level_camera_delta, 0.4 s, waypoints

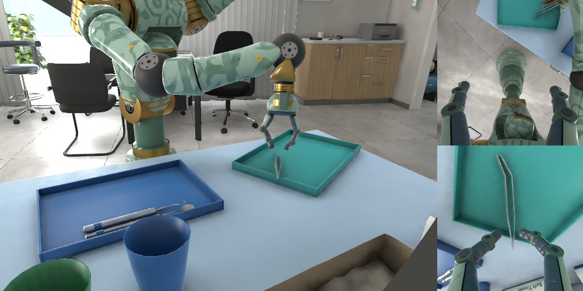R 118 226 566, -4 98 -20, 98 0 -18, 18, tips 0 -14 97, 0 14 97. L 70 -55 791, 0 100 0, -60 0 -80, 83, tips 0 50 96, 0 -49 97. Camera 1185, 0 37 93, 100 -1 0

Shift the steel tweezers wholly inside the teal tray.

R503539504500499499500t500500500i500500500 L500500500500500500500
